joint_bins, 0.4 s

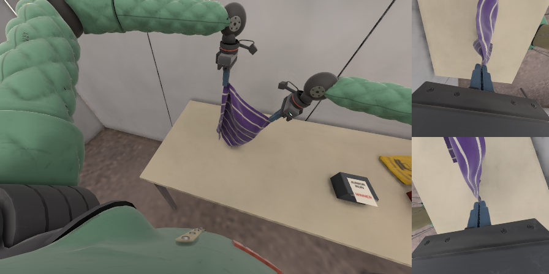R joints 93 54 -96 122 89 -60 -12, 682 -127 290, 16 40 -90, 98 -19 9, 2. L joints 111 40 -102 111 105 -86 -27, 711 110 412, 0 0 -100, -100 10 0, 2. Torso joints 755. Base. Head 17 49. Camera 139 22 711, 62 20 -76, 29 -96 0

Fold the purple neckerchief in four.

144 115 128 112 146 85 109 6 125 130 126 127 125 130 135 7 128 128 128 128 128 128
